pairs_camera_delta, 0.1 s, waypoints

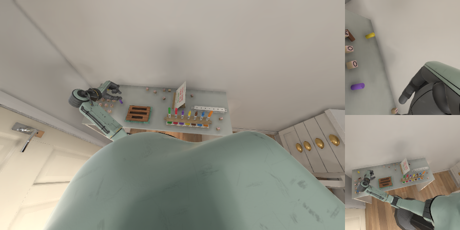R -363 -136 783, 52 19 83, -25 -90 36, 11, tips 19 35 149, 20 78 150, 8 53 90, -13 48 80. Base. Head -33 62. Camera 775, 0 -47 -88

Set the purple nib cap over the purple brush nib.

position x=-49 y=-2 z=+58 rotation rx=+0.6 ry=-1.7 rz=-2.9 grip=-1 thumb thumb_x=+0 thumb_y=+0 thumb_z=+0 index index_x=+0 index_y=+0 index_z=+0 middle middle_x=+0 middle_y=+0 middle_z=-1 ring ring_x=+0 ring_y=+0 ring_z=-1 | base forward=+0 left=+0 turn_left=+0.0 | head pan=+0.3 tilt=+0.0
